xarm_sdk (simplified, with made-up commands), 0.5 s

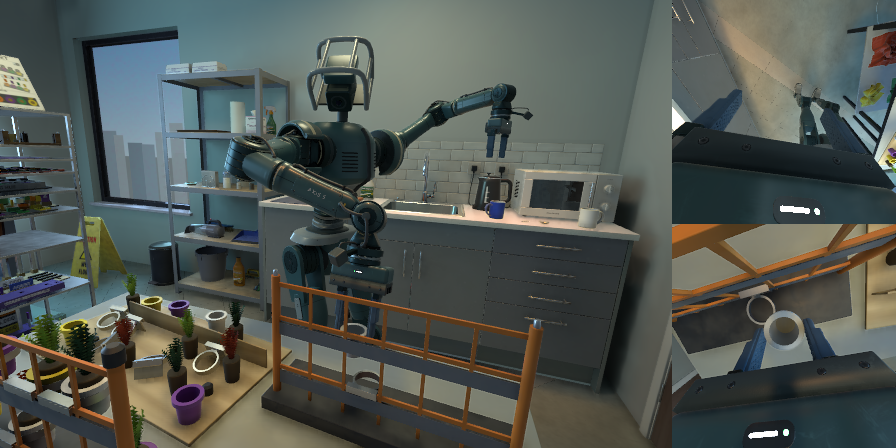R 501 -440 158, 8 -24 -97, -94 -33 0, 53. L 419 404 486, 0 0 -100, 0 -100 0, 110. Base. Camera 870 -874 482, -68 70 -22, 71 70 3
right.set_servo_cartesian([501.3, -439.8, 158.0, 179.9, -14.6, -70.5])
right.set_gripper_position(408)
left.set_servo_cartesian([419.4, 404.5, 485.7, -179.9, -0.1, 0.0])
left.set_gripper_position(850)
base.move(0.0, 0.0, 0.0)

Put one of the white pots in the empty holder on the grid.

right.set_servo_cartesian([553.6, -452.7, 148.5, 180.3, -15.2, -68.3])
right.set_gripper_position(371)
left.set_servo_cartesian([419.2, 404.8, 485.3, -180.0, 0.0, 0.1])
